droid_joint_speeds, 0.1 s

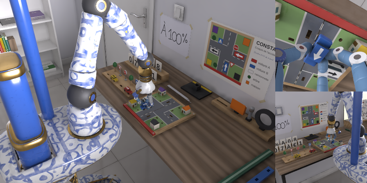R joints -31 16 -31 136 18 29 -99, 378 19 73, 4 1 -100, 8 100 2, 18, tips 0 -25 147, 7 10 142, -10 10 142. Torso joints 487. Base. Camera -178 -778 827, 44 69 -57, 84 -54 0

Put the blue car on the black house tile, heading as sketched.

[0.36, 0.23, 0.25, 0.04, 0.25, -0.24, -0.58, 0.98, 0.000, 0.000, 0.000, 0.000, 0.000, 0.000, 0.000, 0.000, 0.000, 0.000, 0.000, 0.000, 0.00]
